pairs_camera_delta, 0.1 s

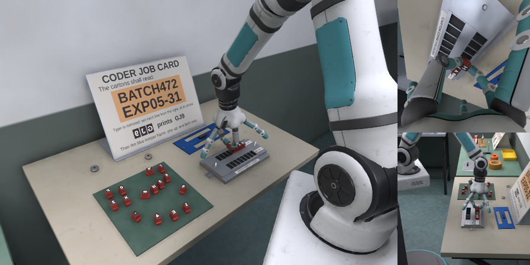R 110 35 948, 13 79 60, -30 -54 78, 84, tips 0 -17 147, 112 -36 129, 9 13 148, -69 95 129, -112 -36 129. Camera 604, 6 -84 -55

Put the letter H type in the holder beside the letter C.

position x=+0 y=+0 z=+0 rotation rx=-0.8 ry=-0.1 rz=-0.9 grip=-2 thumb thumb_x=+0 thumb_y=+1 thumb_z=+0 index index_x=+0 index_y=+0 index_z=+0 middle middle_x=-1 middle_y=-2 middle_z=-1 ring ring_x=+0 ring_y=+0 ring_z=+0 little little_x=+0 little_y=+0 little_z=+0
